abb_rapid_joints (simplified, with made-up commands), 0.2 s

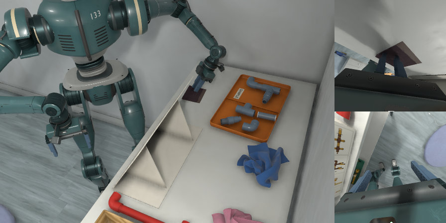R joints 71 41 -87 113 -107 87 -108, 394 -136 911, 0 0 -100, 0 -100 0, 110. L joints -68 43 41 101 94 -78 53, 80 457 797, -2 -52 -85, 100 -6 1, 22. Torso joints 445. Base. Camera 1223 35 1726, -73 17 -66, 29 96 -7
T_ROB_R: MoveAbsJ [71.0,40.6,-87.0,112.9,-106.9,87.0,-107.6], v10, fine, tool0;
T_ROB_R: g_MoveTo 110.0;
T_ROB_L: MoveAbsJ [-67.8,42.6,40.6,100.8,93.8,-78.3,53.5], v10, fine, tool0;
T_ROB_L: g_MoveTo 21.6;
Set_torso [445.2];
Set_base [0.0,0.0,0.0];

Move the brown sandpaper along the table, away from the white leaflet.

T_ROB_R: MoveAbsJ [71.1,40.5,-87.0,112.9,-106.8,87.1,-107.5], v10, fine, tool0;
T_ROB_L: MoveAbsJ [-67.6,41.8,41.4,99.9,90.6,-80.5,49.1], v100, fine, tool0;
T_ROB_L: g_MoveTo 21.7;
